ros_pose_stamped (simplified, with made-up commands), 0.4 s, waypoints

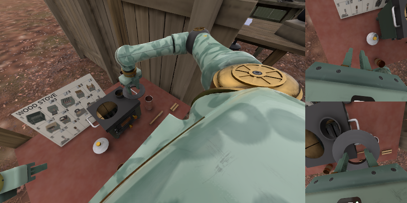R 438 -284 271, 0 -1 -100, -1 -100 1, 49. L 401 197 291, 30 -17 -94, -48 -88 0, 22. Base. Head -49 54. Camera 92 -55 715, 38 -44 -81, -75 -66 0
right_pose: {position: {x: 0.4381, y: -0.2843, z: 0.2712}, orientation: {x: 1.000, y: -0.003, z: -0.002, w: 0.003}}
right_gripper: {position: 0.0486}
left_pose: {position: {x: 0.4012, y: 0.1974, z: 0.2911}, orientation: {x: 0.954, y: -0.244, z: 0.170, w: 0.043}}
left_gripper: {position: 0.0217}
base: {forward: 0.0000, left: 0.0000, turn_left: 0.000}
head: {pan: -0.851, tilt: 0.949}

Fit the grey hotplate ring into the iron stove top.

right_pose: {position: {x: 0.4658, y: -0.1874, z: 0.2865}, orientation: {x: 1.000, y: -0.002, z: 0.000, w: 0.001}}
right_gripper: {position: 0.0597}
left_pose: {position: {x: 0.4008, y: 0.1976, z: 0.2912}, orientation: {x: 0.954, y: -0.244, z: 0.170, w: 0.044}}
